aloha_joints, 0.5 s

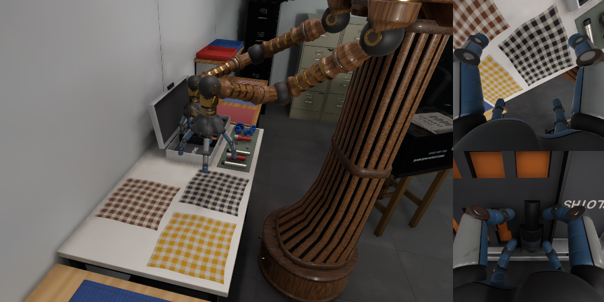R joints 34 60 -95 70 62 -76 6, 756 -202 885, 0 0 -100, 83 56 0, 96, tips 0 -52 179, 52 0 179, -1 63 179, -53 0 179. L joints -50 48 79 104 -49 -107 46, 644 262 1030, 0 0 -100, 0 -100 0, 195, tips 0 110 179, 110 0 179, 0 -110 179, -110 0 179. Torso joints 535. Base. Camera 577 1213 1640, -1 -85 -53, -100 -3 6
[-0.874, 0.831, 1.386, 1.821, -0.863, -1.872, 0.810, 1.00, 0.000, 0.110, 0.179, 0.110, 0.000, 0.179, 0.000, -0.110, 0.179, -0.110, 0.000, 0.179, 0.600, 1.050, -1.650, 1.219, 1.088, -1.329, 0.107, 0.49, 0.000, -0.052, 0.179, 0.052, 0.000, 0.179, -0.001, 0.063, 0.179, -0.053, 0.000, 0.179, 0.535, 0.000, 0.000, 0.000]

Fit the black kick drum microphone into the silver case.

[-0.878, 0.831, 1.386, 1.826, -0.863, -1.874, 0.810, 1.00, 0.000, 0.110, 0.179, 0.110, 0.000, 0.179, 0.000, -0.110, 0.179, -0.110, 0.000, 0.179, 0.630, 1.073, -1.638, 1.304, 1.099, -1.382, 0.117, 0.41, 0.000, -0.049, 0.179, 0.049, 0.000, 0.179, 0.000, 0.049, 0.179, -0.049, 0.000, 0.179, 0.535, 0.000, 0.000, 0.002]
